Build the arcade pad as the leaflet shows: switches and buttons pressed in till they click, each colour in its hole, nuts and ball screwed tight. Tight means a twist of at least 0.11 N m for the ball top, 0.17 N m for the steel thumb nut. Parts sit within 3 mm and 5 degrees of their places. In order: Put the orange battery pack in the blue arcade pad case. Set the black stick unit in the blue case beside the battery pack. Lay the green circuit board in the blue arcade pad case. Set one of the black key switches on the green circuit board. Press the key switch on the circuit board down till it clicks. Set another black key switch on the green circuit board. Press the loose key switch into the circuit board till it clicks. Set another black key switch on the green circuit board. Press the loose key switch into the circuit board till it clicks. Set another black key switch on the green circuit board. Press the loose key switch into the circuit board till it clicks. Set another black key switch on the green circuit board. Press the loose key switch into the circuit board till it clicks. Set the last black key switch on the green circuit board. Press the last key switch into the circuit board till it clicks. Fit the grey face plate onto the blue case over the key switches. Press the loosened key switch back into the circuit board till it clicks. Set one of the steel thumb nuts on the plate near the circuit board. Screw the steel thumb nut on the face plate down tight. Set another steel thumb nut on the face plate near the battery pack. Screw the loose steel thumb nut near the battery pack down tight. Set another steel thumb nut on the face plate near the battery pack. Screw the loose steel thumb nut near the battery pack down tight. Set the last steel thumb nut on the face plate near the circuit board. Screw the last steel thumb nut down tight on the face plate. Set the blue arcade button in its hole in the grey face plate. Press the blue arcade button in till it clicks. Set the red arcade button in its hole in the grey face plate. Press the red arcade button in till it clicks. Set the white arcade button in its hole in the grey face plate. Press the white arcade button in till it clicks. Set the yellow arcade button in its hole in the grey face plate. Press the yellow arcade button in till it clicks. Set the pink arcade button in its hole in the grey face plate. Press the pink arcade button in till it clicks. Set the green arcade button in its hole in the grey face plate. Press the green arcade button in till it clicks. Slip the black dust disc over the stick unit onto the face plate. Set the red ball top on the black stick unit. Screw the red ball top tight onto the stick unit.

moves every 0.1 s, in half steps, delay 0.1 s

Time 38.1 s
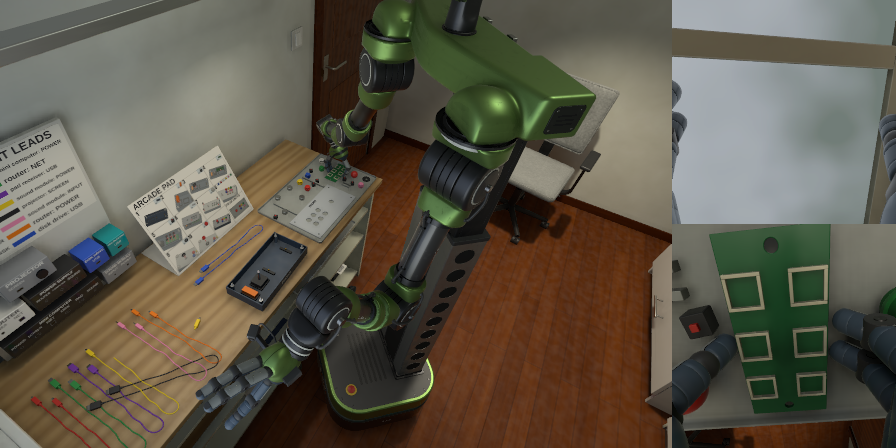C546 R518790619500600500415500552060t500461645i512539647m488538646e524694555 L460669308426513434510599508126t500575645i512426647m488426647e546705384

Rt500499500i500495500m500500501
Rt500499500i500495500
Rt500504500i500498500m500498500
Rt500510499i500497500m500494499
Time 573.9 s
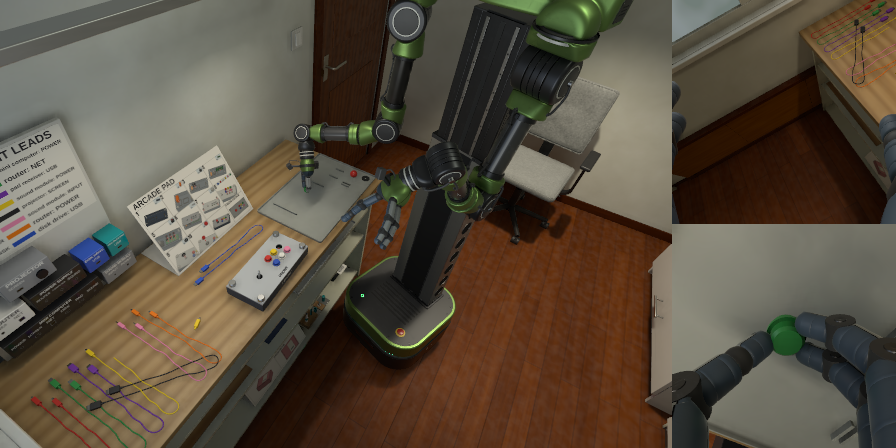C546 R484778571501600501483499598014t500485645i512516646m488515647e558693566 L523665409438553441452534581126t500575645i512425647m488426646e613690467

R457482347
R457480347
R456480346
R456480344
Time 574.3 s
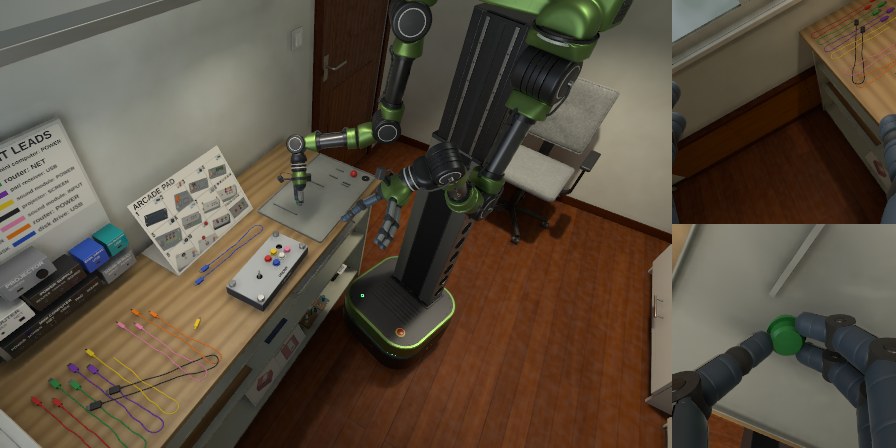C546 R477775547501600501483499598014t500485645i512516646m488515647e556693566 L523665409438553441452534581126t500575645i512425647m488426646e613690467

R456482344
R456480344
R456480346
R457482349
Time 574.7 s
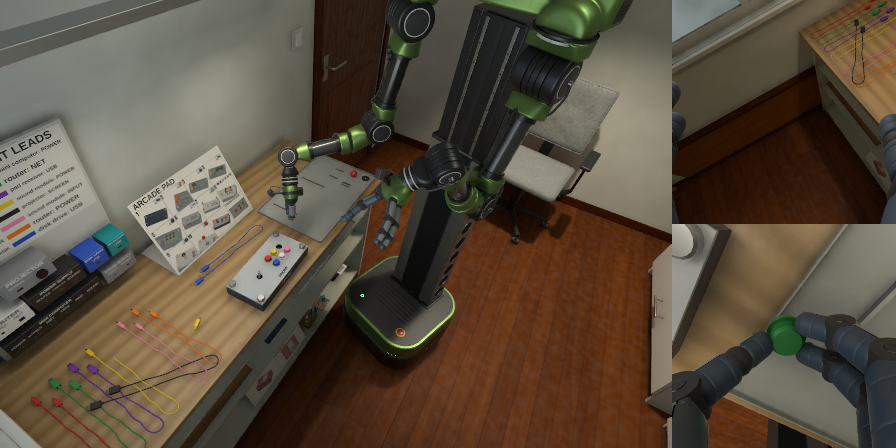C546 R470773523501600501483499598014t500485645i512516646m488515647e547692562 L523665409438553441452534581126t500575645i512425647m488426646e613690467

R459492357
R463504372
R474524410
R485536447
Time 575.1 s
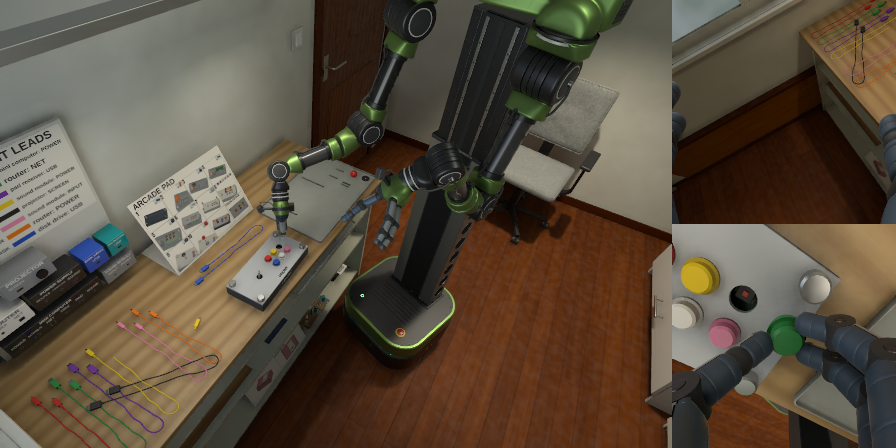C546 R464771500501600501483500598014t500485645i512516646m488515647e534689554 L523665408438553441452534581126t500575645i512425647m488426646e613690467

R495532478
R501518494
hold
hold
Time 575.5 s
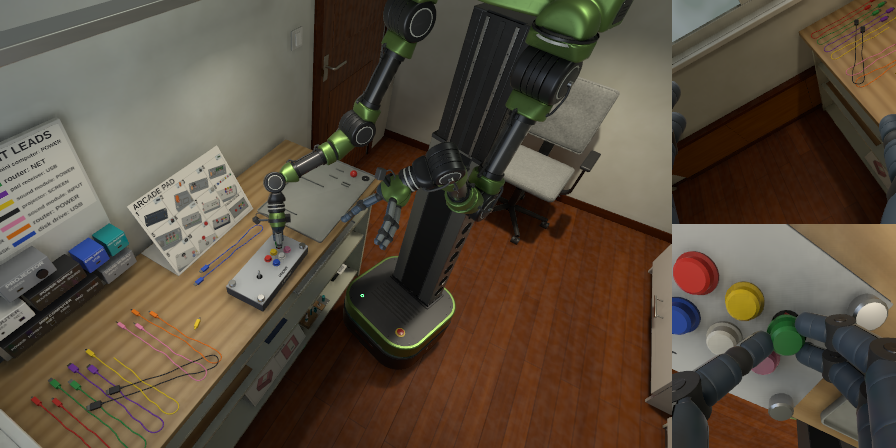C546 R462776493501600500483500598014t500485645i512516646m488515647e528686549 L523665408438553441452534581126t500575645i512425647m488426646e613690467

hold
hold
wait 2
R500498500
hold
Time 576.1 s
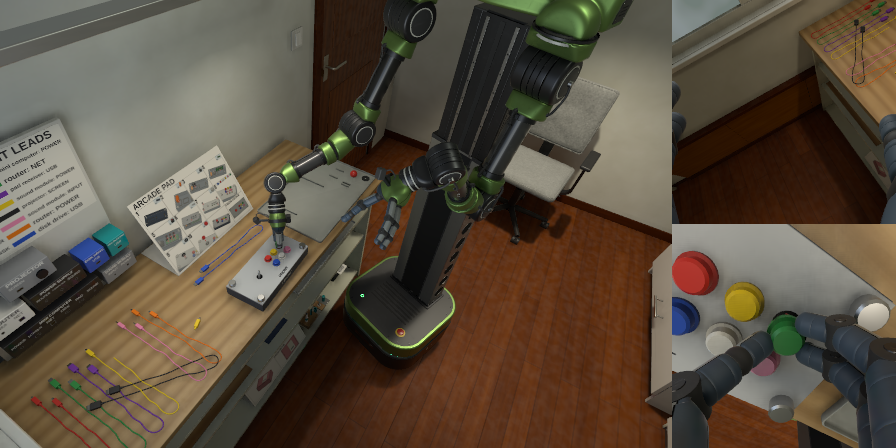C546 R462777493500600500483500599014t500485645i512516646m488515647e528686549 L523665408438553441452534581126t500575645i512425647m488426646e613690467

hold
Rt500509497
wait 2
R502500501507500499500
R503502499514500498500
R503504499
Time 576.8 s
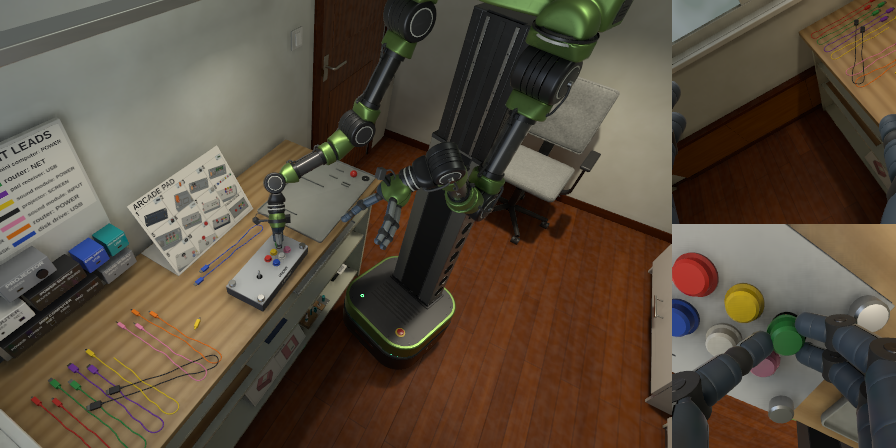C546 R462777493501600502483499598014t500484645i512516646m488515647e528686549 L523665409438553441452534581126t500575645i512425647m488426646e613690467

R503504499
R502508501
R502510501
R502512501
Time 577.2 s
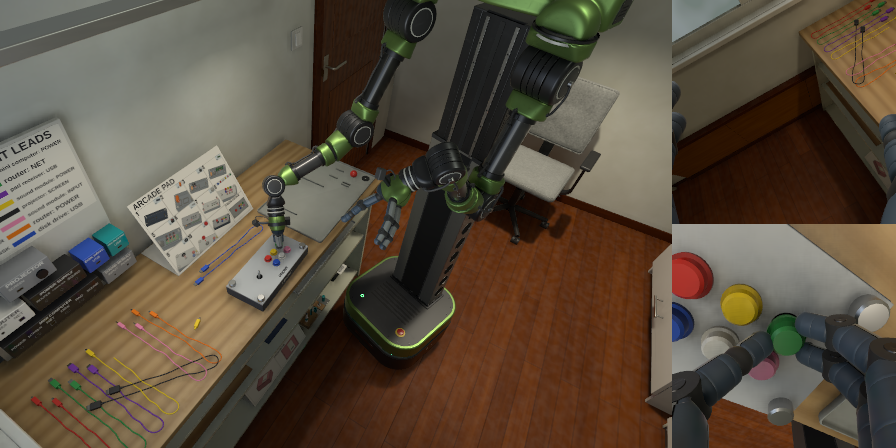C546 R462778493501600506483494598014t500484645i512516646m488515647e526685547 L523665408438553441452534581126t500575645i512425647m488426646e613690467

R502514501
hold
hold
hold
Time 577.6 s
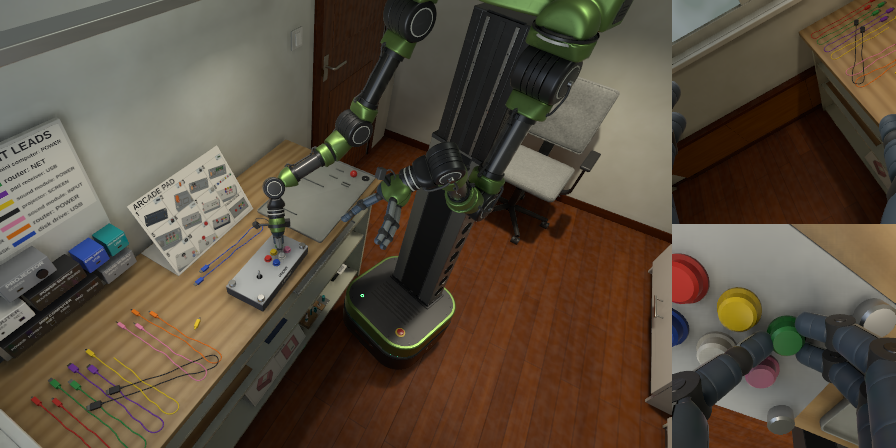C546 R462780493501600506483494598014t500485645i512516646m488515647e525684546 L523665409438553441452534581126t500575645i512425647m488426646e613690467

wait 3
Rt500506498i500493498m500492497
R502498501t500502499i500498499m500497499
Rt500499500i500501500m500501500
R502494501t500498500i500502500m500502500
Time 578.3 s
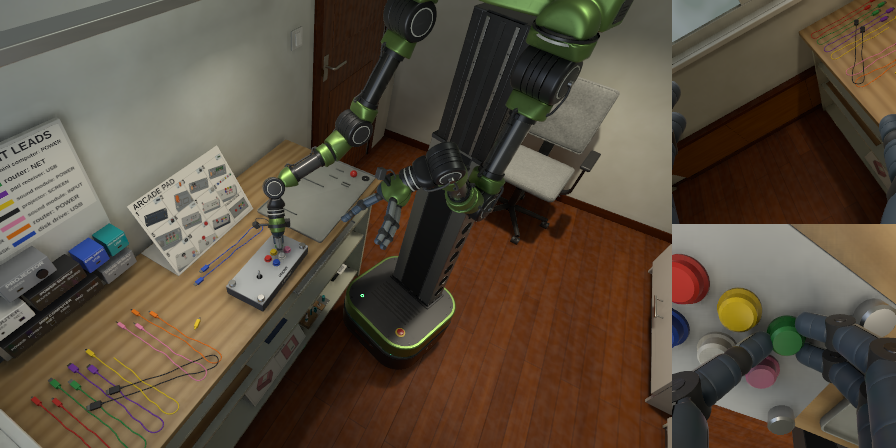C546 R462780493501600506483494598015t500484645i512516646m488515647e525684546 L523665409438553441452534581126t500575645i512425647m488426646e613690467

R502486501t500497500i500504500m500504500
R501478503i500503500
R501472507502500501500
R500470513505500503500t500499500i500500501m500502500
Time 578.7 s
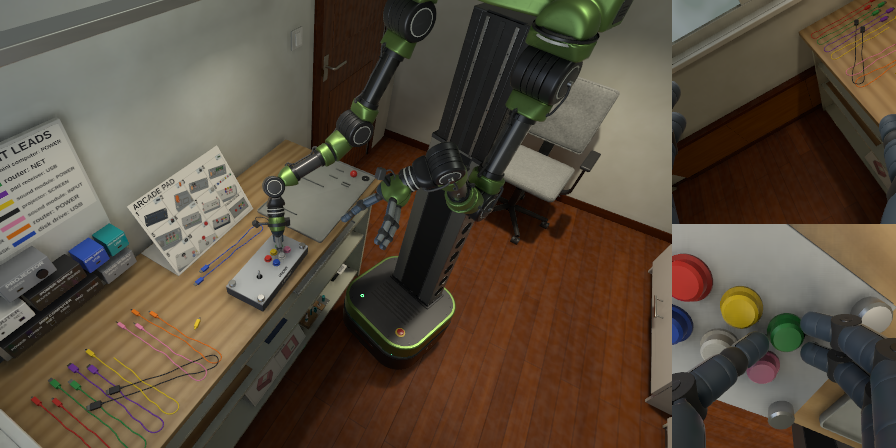C546 R462778493501600506483494598021t500481645i512520646m488519647e526685547 L523665408438553441452534581126t500575645i512425647m488426646e613690467

R497478525511500505500t500499500i500499500
R493486534514500507500i500499500
R493496530
R498506519
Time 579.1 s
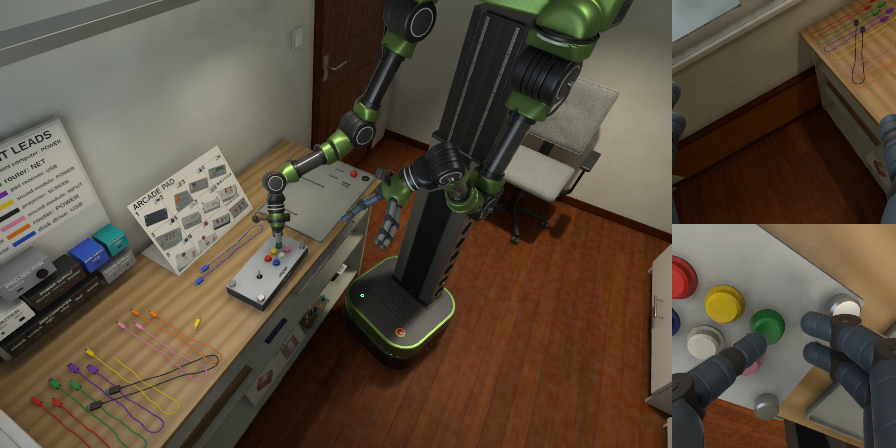C546 R461775497499599511483489598023t500480645i512519647m488520647e528686548 L523665409438553441452534581126t500575645i512425647m488426646e613690467

R500516509504500502500t500499500i500501500
R501524503
R502530501
R503534504t500498501
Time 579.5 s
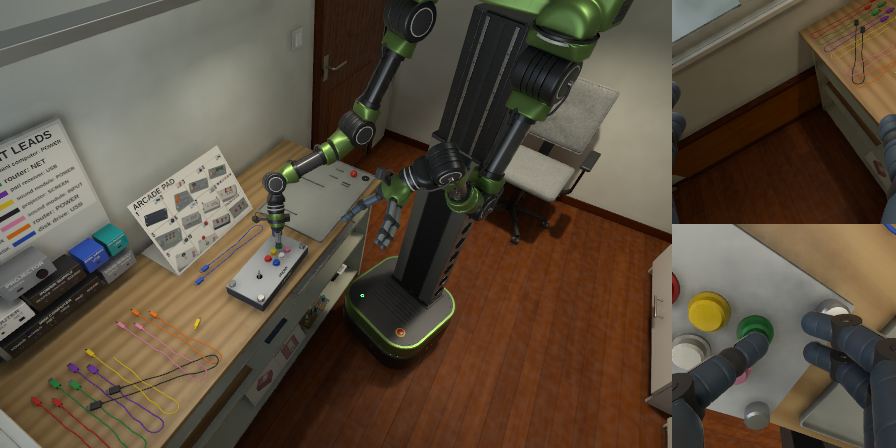C546 R460777498498599513483487598022t500481644i512520647m488520647e528686548 L523665409438553441452534581126t500575645i512425647m488426646e613690467

R502532505
R501528507t500494504
R502512510t500492505
R501494512t500489506
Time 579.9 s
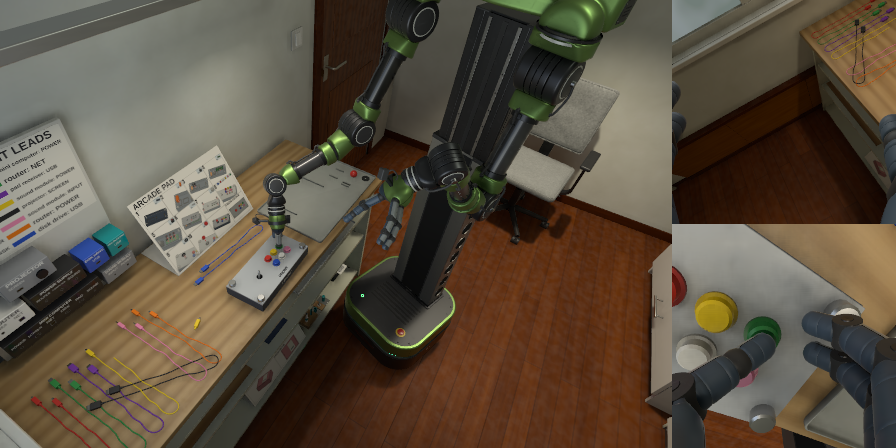C546 R460777497497599512483488598017t500486642i512520647m488520647e526685547 L524665408438553441452534581126t500575645i512425647m488426646e613690467

R501482512t500488506
R501472507t500489505
R503466504t500490503
R504464502t500498500
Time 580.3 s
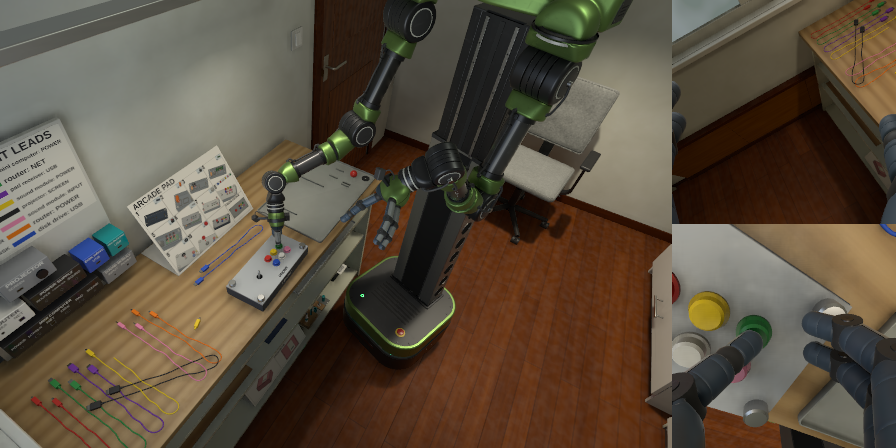C546 R460775499498599513483487598028t500475648i512520647m488520647e529686548 L522665409438553442452534581126t500575645i512425647m488426646e613690467

R506472501t500504498
Rt500506498
R502492501
Rt500502499
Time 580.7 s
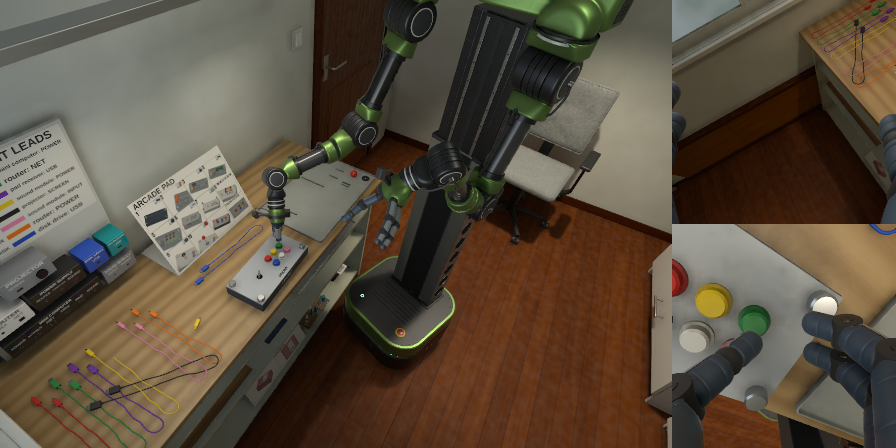C546 R461771499498599514483486598026t500477646i512520647m488520647e530687549 L523665409438553441452534581126t500575645i512425647m488426646e613690467

hold
hold
hold
Rt500492502i500507502m500507502
Rt500476504i500524504m500525504
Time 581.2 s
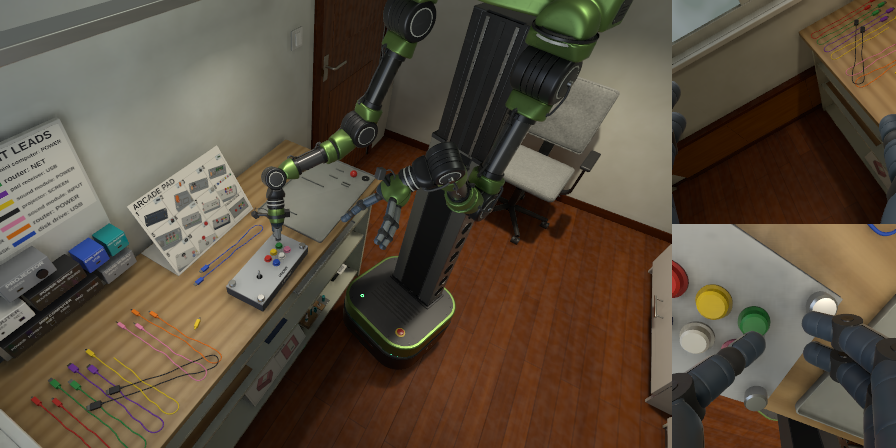C546 R460771499498599514483486598024t500479646i512520647m488520647e530687549 L523665408438553441452534581126t500575645i512425647m488426646e613690467

Rt500458502i500542502m500540502
Rt500457498i500545498m500542498
Rm500530496
Rt500483496i500517496m500518496
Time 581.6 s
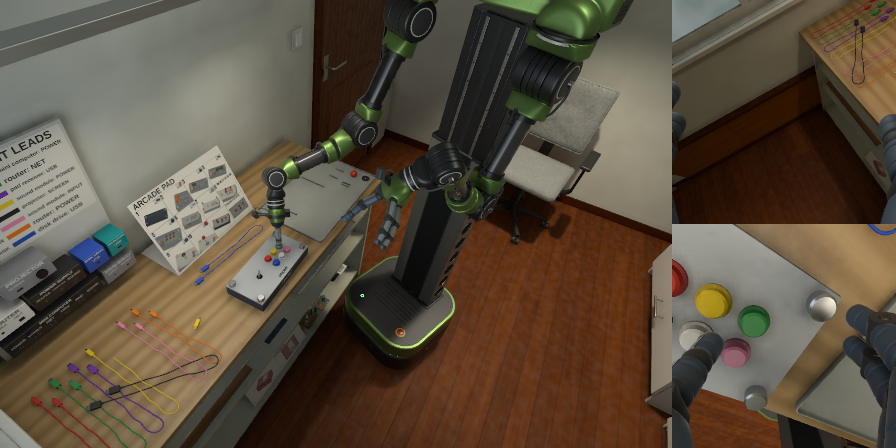C546 R460771499498599514483486598098t500441649i512557650m488556651e530687549 L523665409438553441452534581126t500575645i512425647m488426646e613690467

Rt500493498m500509498
hold
R505500504t500504500i500496500m500497500
R516502517500492500500t500512500i500488500m500488500
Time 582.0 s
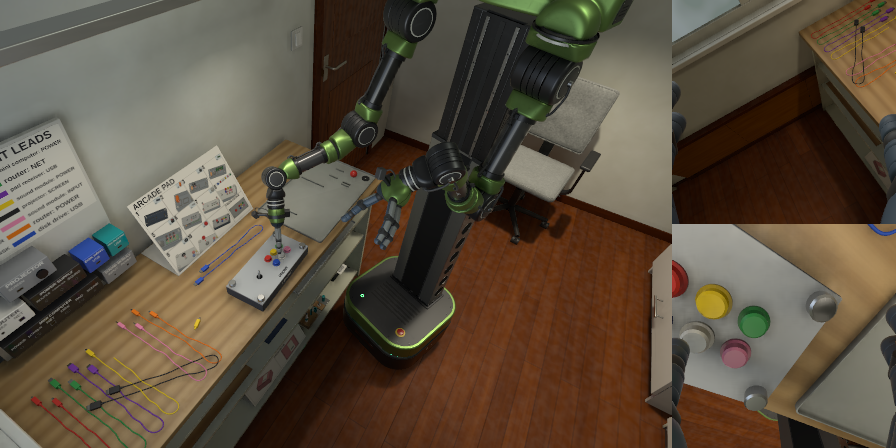C546 R460771499498599514483486598126t500426645i512574647m488574647e530687549 L523665408438553441452534581126t500575645i512425647m488426646e613690467

R531504537498482499500t500512500
R552506562498470499500t500511499i500490499m500490499
R571508584496460498500t500511499i500490499m500490499
R586510603496452498500t500512500i500489500m500489500
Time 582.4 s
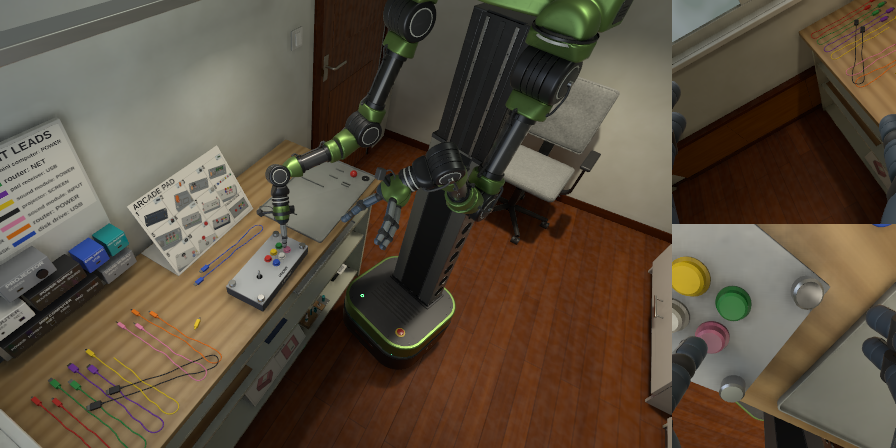C546 R465772505497599513473487595103t500440645i512560647m488560647e534689552 L523665408438553442452534581126t500575645i512425647m488426646e613690467

R595512613496446498500t500513500i500488500m500488500
R595514622497442496500t500513496i500487497m500488498
R590516627497440496500t500512491i500488493m500488494
R581516633497438496500t500514485i500487487m500488488
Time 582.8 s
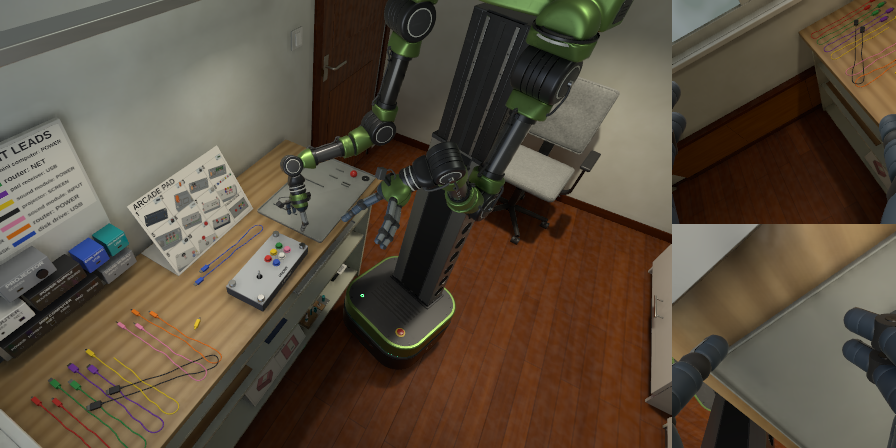C546 R479774523494599509447489584072t500456643i512544645m488545646e549692561 L523665409438553441452534581126t500575645i512425647m488426646e613690467

R569516639497436496500t500512488i500488487m500488486
R556516644498434495500t500510493i500489491m500489490
R544516649500434496500t500503497i500497496m500496495
R535516651500434496500t500503499i500498499m500497498
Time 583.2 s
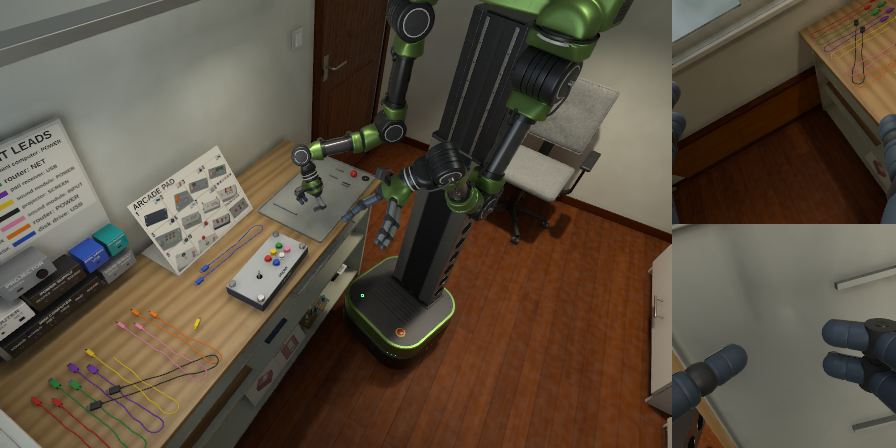C546 R489776544493600504421492560043t500470630i512529631m488530632e560693566 L523665408438553442452534581126t500575645i512425647m488426646e613690467

R531516654500436496500i500498499m500498499
R539516651504436497500t500501500i500498500
R551516648504436500500
R574514637504438497500
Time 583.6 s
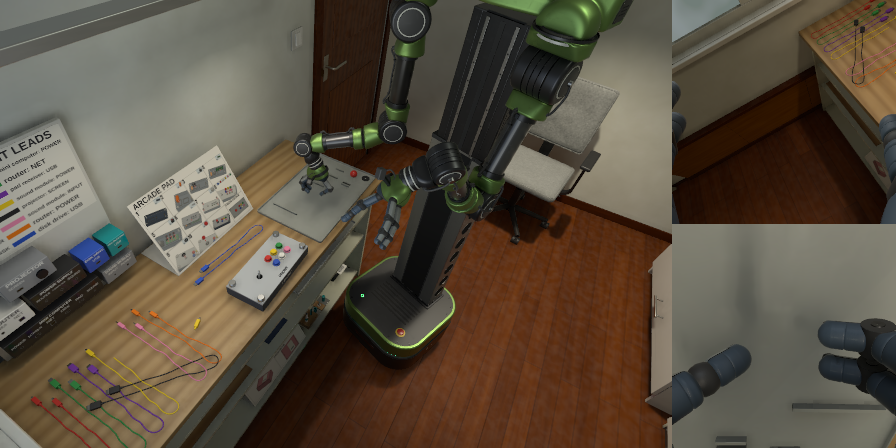C546 R494779568493600501405493529039t500471630i512528631m488528630e562693565 L523665409438553442452534581126t500575645i512425647m488426646e613690467

R590512627502440492500
R611512610502444490500
R623512596504448491500
R633512583505452494500
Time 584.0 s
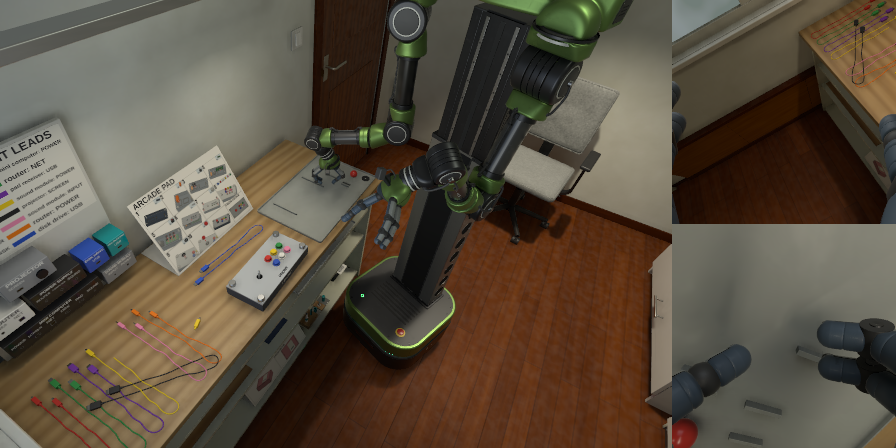C546 R508781587495600498400495498039t500471630i512528631m488528630e568692563 L523665409438553441452534581126t500575645i512425647m488426646e613690467

R638510578504454495500
R639510577504456495500
R639510575504456495500
R632510571504458495500
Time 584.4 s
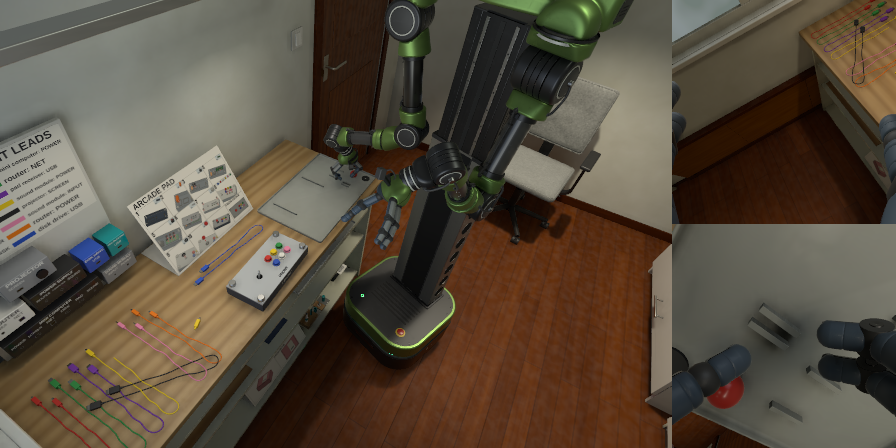C546 R529783600498600498404497473039t500471630i512527631m488528630e578690554 L523665409438553441452534581126t500575645i512425647m488426646e613690467

R624510565504462495500
R602508555504468497500
R580506542504474497500
R551504528
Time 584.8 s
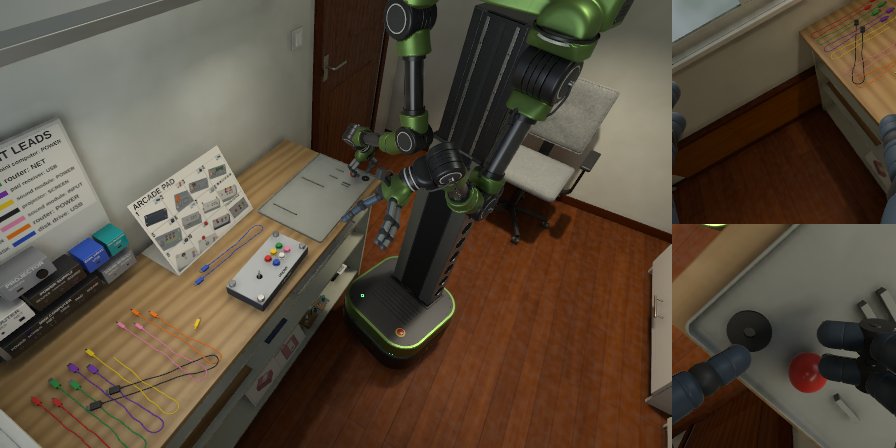C546 R548784609499600498411498455039t500471630i512527631m488528630e577688542 L523665408438553442452534581126t500575645i512425647m488426646e613690467

hold
hold
hold
hold
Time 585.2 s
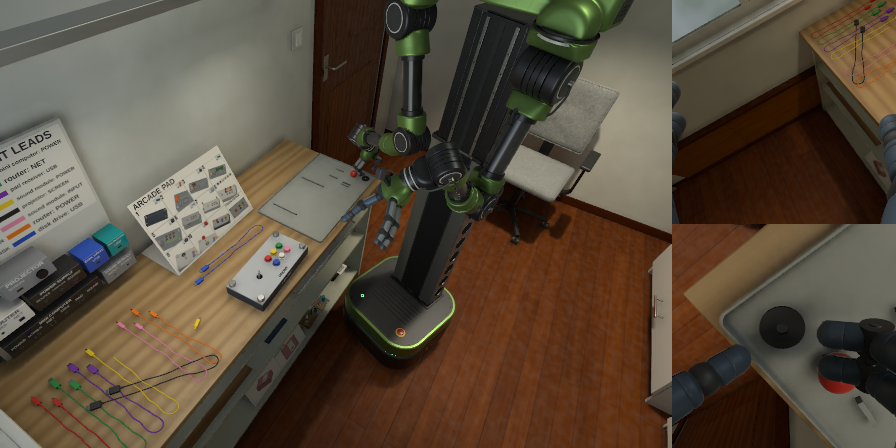C546 R552785612500600499413500450039t500471630i512527631m488528630e575687538 L523665408438553441452534581126t500575645i512425647m488426646e613690467

hold
hold
hold
R501500503
hold
hold
R501502503
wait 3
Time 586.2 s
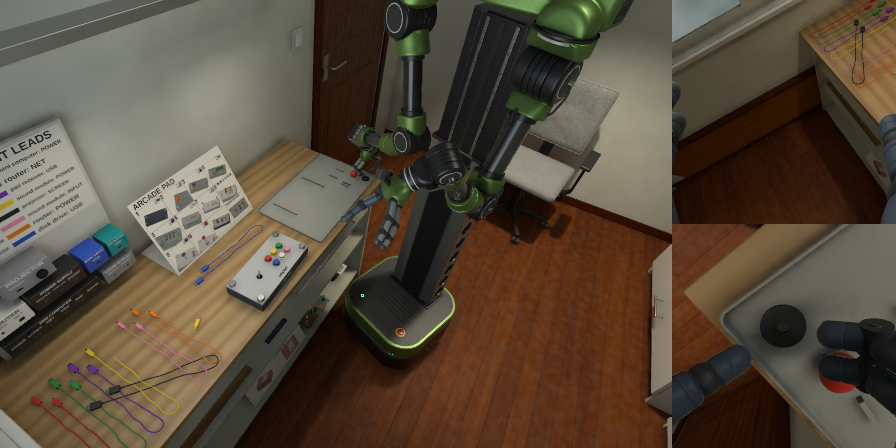C546 R552785612500600499413500450039t500471630i512527631m488528630e575688539 L523665408438553441452534581126t500575645i512425647m488426646e613690467

R502520501502508501500
R502540501502514501500
R502554501502516501500
R501554503500512500500
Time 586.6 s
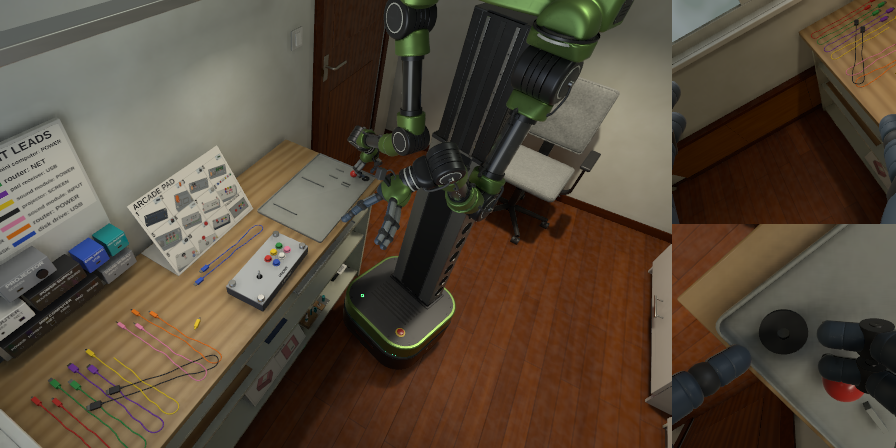C546 R552789612500600500411500454039t500471630i512527631m488528630e574688540 L523665408438553442452534581126t500575645i512425647m488426646e613690467

R501540503
hold
hold
hold
